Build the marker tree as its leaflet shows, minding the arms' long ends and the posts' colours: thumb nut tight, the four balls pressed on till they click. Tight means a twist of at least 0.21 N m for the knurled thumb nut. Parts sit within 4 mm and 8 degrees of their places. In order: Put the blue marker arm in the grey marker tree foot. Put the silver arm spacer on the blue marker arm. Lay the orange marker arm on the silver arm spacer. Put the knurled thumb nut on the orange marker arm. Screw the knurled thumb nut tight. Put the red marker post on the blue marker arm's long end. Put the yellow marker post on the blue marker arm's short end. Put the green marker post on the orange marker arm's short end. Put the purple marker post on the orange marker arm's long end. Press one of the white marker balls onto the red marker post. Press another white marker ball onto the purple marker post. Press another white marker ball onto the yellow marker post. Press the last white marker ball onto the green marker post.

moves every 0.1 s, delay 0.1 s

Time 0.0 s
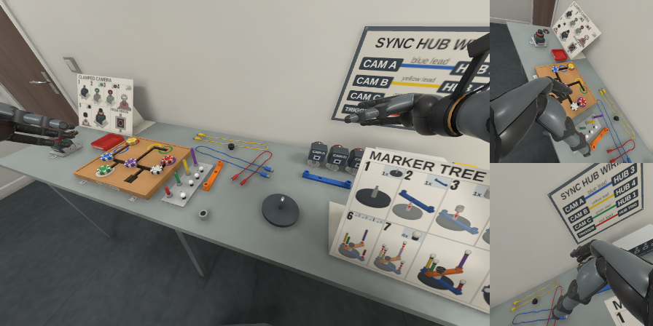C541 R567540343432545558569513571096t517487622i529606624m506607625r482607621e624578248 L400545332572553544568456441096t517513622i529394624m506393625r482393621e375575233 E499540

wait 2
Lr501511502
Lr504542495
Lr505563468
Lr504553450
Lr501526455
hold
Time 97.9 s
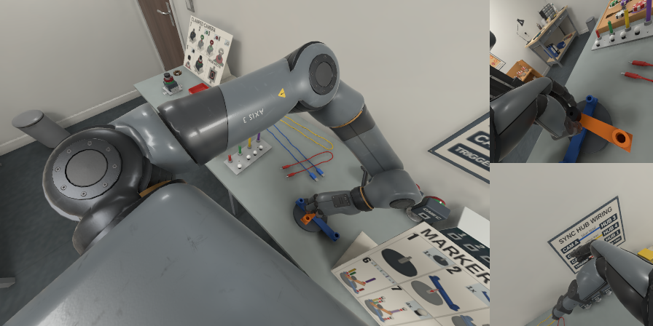C558 R623535280483545588598513512096t517487622i529606623m506607625r482607621e609572171 L562638292501600501599499516035t517481624i526430625m506429625r487458559e521541319 E537557

L499501501500449499500t500499500i500498500m500499500r500501505
L499501500500449499500t500499500i500501500m500501500r500501505
L499500499499448499500t500499500r500501504e467497529
L499500499499448499500
L500500500499449499500i500501500
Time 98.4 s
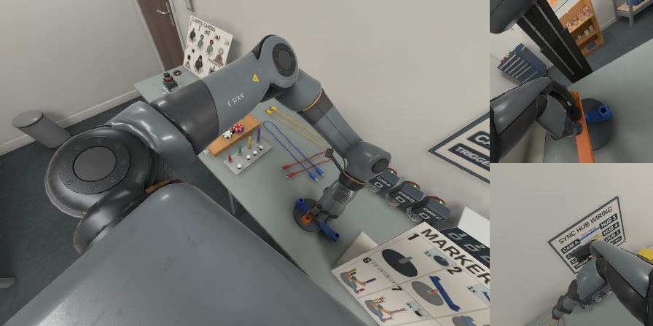C558 R623534280483545588598513512096t517487622i529606623m506607625r482607621e609572171 L563637292501600501552499585037t517480624i526426625m506427624r487459566e510542331 E537557

L500500500499449499500
L500500500499449499500
L500500499499448499500
L500500499500449499500
L500500499500449499500
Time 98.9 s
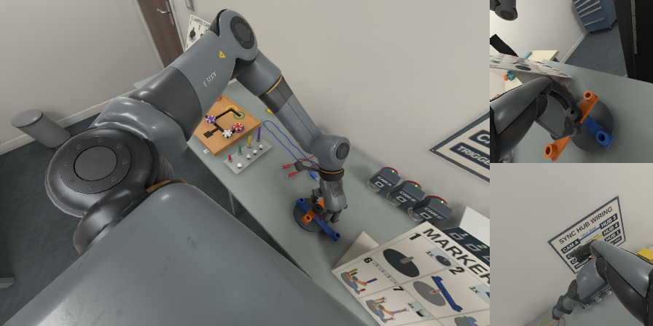C558 R623533280483545588598513512096t517487622i529606623m506607625r482607621e609571171 L563637292500600501460500592036t517480624i526427625m506427624r487460566e491537341 E537557

L500499498500449498500
L500499499500449498500
L500499499500448499500
L500500500500448499500
L500500501501449499500
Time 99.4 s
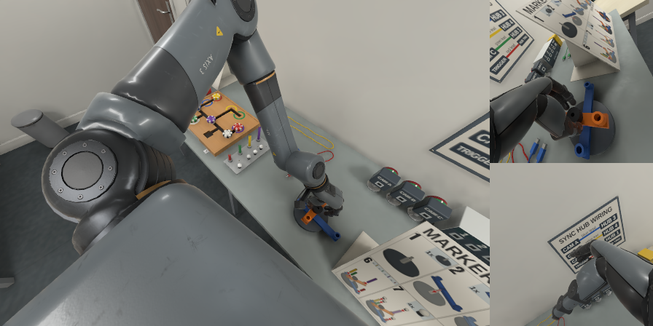C558 R623533280483545588598513512096t517487622i529606623m506607625r482607621e609571171 L564636292501600499400501510037t516481624i526427625m506427624r487460566e496522335 E537557

L499501501501449500500t500498500
L499501501501449500500t501498500e531510484
L499500500501449500500
L499500500501449500500t501498500e526520486
L499501500501449500500
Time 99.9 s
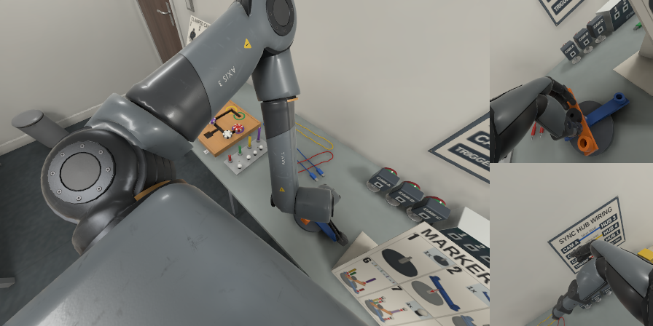C558 R623534280483545588598512512096t517487622i529606623m506607625r482607621e609572171 L563638292501600499428500431037t516481624i526427625m506427624r487460566e508527330 E537557

L499500500501452500500e519523488
L499500499501470501500
hold
hold
L500499500500500500500t500501500
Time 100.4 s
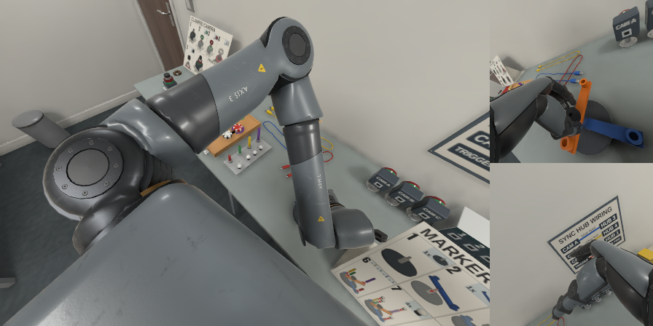C558 R623535280483545588598513512096t517487622i529606623m506607625r482607621e608572171 L562638292501600500485500401035t517479624i526427625m506427624r487460566e515536325 E537557

Lt500497500i500503500m500503500
L500500500t500495500i500505500m500505500
L500501500500501500500i500505500
Lt499500500i500505500m500505500
L500500501500501500500t500501500i500505500m500505500
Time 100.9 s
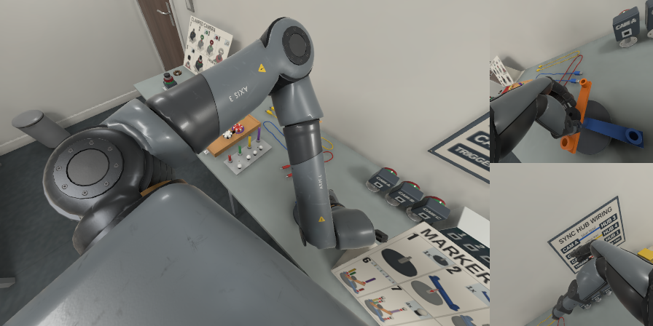C558 R623535280483545588598513512096t517487622i529606623m506607625r482607621e609572171 L563638292501600500484500401029t517476624i526431625m506431624r487460566e515536325 E537557

Li500505500m500505500
L500500501500501500500i499505500m500499500
Li499506500
L499500499500504500500t501487497i500505498m500505498r500500499
L499500500500521500500t502477494i499509496m500511496r500500497
